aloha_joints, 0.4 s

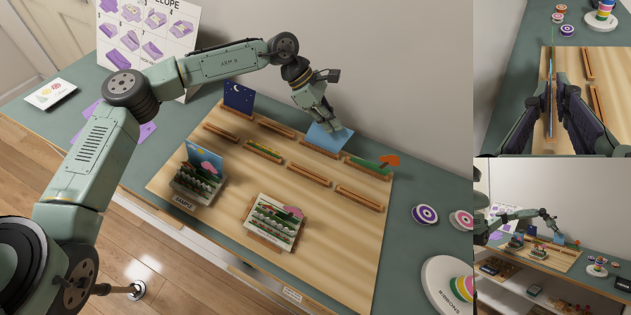R joints -37 95 82 71 -131 -61 -130, 883 -185 132, 16 -78 -60, -98 -20 0, 12. Torso joints 616. Base. Camera 382 -220 583, 44 31 -84, 64 -76 6
[-0.637, 1.667, 1.436, 1.248, -2.286, -1.069, -2.270, 0.10, 0.616, 0.000, 0.000, 0.000]

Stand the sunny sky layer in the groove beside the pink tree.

[-0.635, 1.658, 1.439, 1.252, -2.278, -1.059, -2.270, 0.00, 0.616, 0.000, 0.000, 0.000]
